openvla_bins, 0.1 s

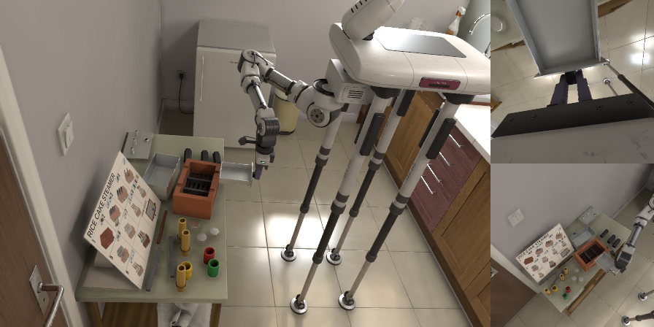R 48 42 1476, -17 76 62, 4 -63 78, 17. Base. Camera 1113, 12 -77 -62

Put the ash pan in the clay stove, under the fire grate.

126 144 141 128 128 128 26 128 128 128
